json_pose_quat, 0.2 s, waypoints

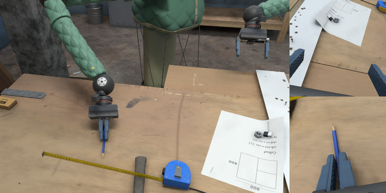R 658 -859 15, 69 -41 -59, -51 -86 0, 8. L 735 -143 177, 60 -58 -56, -70 -72 0, 110. Camera 1306 -1093 732, -66 43 -62, 56 83 -1
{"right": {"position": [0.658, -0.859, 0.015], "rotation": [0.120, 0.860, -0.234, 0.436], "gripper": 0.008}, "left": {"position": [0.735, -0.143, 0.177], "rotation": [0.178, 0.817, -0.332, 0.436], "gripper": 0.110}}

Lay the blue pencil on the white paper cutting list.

{"right": {"position": [0.658, -0.859, 0.025], "rotation": [0.124, 0.859, -0.239, 0.436], "gripper": 0.005}}
